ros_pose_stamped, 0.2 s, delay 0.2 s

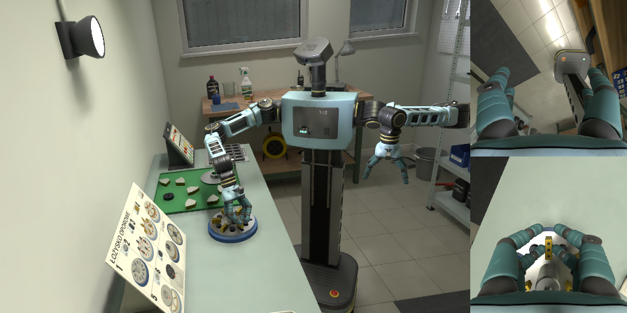R 573 -173 79, 24 39 -89, 84 -55 -1, 15, tips 19 -16 131, 19 15 131, -19 11 129, -19 -12 129. L 331 301 208, 0 0 -100, 0 -100 0, 112, tips 19 66 131, 19 -66 131, -19 -66 131, -19 66 131. Base. Camera 1500 289 783, -82 -41 -40, -41 91 -8
right_pose: {position: {x: 0.5729, y: -0.1730, z: 0.0785}, orientation: {x: -0.856, y: -0.460, z: -0.204, w: 0.115}}
right_gripper: {position: 0.0148}
right_thumb: {thumb_x: 0.0188, thumb_y: -0.0157, thumb_z: 0.1314}
right_index: {index_x: 0.0186, index_y: 0.0152, index_z: 0.1311}
right_middle: {middle_x: -0.0186, middle_y: 0.0115, middle_z: 0.1290}
right_ring: {ring_x: -0.0186, ring_y: -0.0116, ring_z: 0.1292}
left_pose: {position: {x: 0.3306, y: 0.3006, z: 0.2075}, orientation: {x: -1.000, y: 0.000, z: 0.001, w: 0.000}}
left_gripper: {position: 0.1117}
left_thumb: {thumb_x: 0.0186, thumb_y: 0.0661, thumb_z: 0.1310}
left_index: {index_x: 0.0186, index_y: -0.0661, index_z: 0.1310}
left_middle: {middle_x: -0.0186, middle_y: -0.0661, middle_z: 0.1310}
left_ring: {ring_x: -0.0186, ring_y: 0.0661, ring_z: 0.1310}
base: {forward: 0.0000, left: 0.0000, turn_left: 0.000}

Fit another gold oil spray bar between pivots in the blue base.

right_pose: {position: {x: 0.5720, y: -0.1736, z: 0.0750}, orientation: {x: -0.854, y: -0.459, z: -0.213, w: 0.121}}
right_gripper: {position: 0.0149}
right_thumb: {thumb_x: 0.0188, thumb_y: -0.0157, thumb_z: 0.1315}
right_index: {index_x: 0.0186, index_y: 0.0152, index_z: 0.1312}
right_middle: {middle_x: -0.0186, middle_y: -0.0015, middle_z: 0.1230}
right_ring: {ring_x: -0.0186, ring_y: 0.0018, ring_z: 0.1234}
left_pose: {position: {x: 0.3305, y: 0.3008, z: 0.2075}, orientation: {x: -1.000, y: 0.000, z: 0.001, w: 0.000}}
base: {forward: 0.0001, left: 0.0000, turn_left: 0.000}
